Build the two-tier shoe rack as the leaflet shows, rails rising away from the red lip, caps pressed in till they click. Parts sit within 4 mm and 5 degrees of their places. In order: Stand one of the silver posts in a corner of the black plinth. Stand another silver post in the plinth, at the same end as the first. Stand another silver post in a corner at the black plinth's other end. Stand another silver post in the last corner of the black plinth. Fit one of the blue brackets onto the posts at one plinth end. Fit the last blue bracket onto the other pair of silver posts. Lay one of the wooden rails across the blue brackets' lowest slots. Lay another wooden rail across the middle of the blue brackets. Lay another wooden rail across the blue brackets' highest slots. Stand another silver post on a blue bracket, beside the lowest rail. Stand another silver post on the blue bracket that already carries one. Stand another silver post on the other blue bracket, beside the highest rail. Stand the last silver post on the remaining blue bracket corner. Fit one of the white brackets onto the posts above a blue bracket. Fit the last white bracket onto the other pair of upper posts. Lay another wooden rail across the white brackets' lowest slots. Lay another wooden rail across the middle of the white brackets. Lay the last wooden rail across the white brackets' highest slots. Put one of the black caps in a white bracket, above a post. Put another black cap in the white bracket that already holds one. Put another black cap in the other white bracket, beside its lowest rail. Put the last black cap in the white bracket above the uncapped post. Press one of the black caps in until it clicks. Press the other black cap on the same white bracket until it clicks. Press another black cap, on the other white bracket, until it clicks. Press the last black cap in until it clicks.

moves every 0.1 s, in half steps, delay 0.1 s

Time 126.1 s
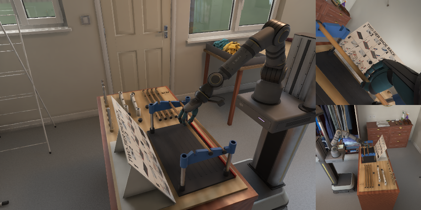C532 R527635426484598493409483461010t514529604i519552604m503552602e618550465

R494438534t500497500i500503500m500503500
R489434568500502500500t500496500m500502501
R482448605t500495501i501502501m501502502
R478468627499504498500t499495501i501502501m502502502
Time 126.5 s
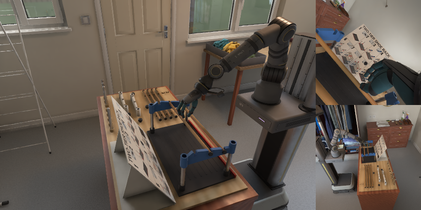C532 R526626432484598493409482462017t513526604i519555604m503555603e623548464

R475488639m502502502
R475500644501504497500m502502501
R476506646502504499500
R478512645t500499500e477498547
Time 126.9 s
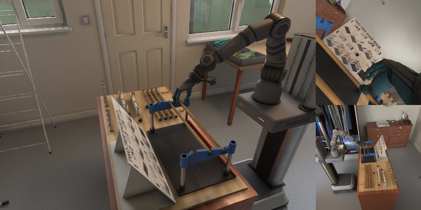C532 R523624453485599493409483463022t513522605i520557605m505557605e622545473

R477516643500504500500
R477520643500504500500
R477524643
R477526643500504500500
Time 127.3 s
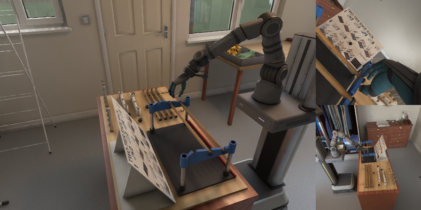C532 R519626475485599494408483465023t513521605i520557605m505557605e617545480

R477530643
R476532641500504500500
R478536640502504499500
R477540639
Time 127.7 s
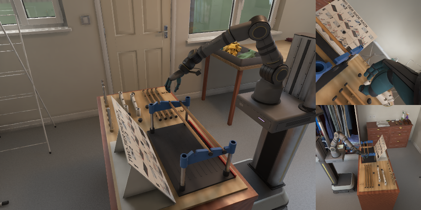C532 R515631498485599494407483467023t513521605i520557605m505557605e609549485

R478544636502504499500
R478550636
R479556633500504500500
R480562630500504500500
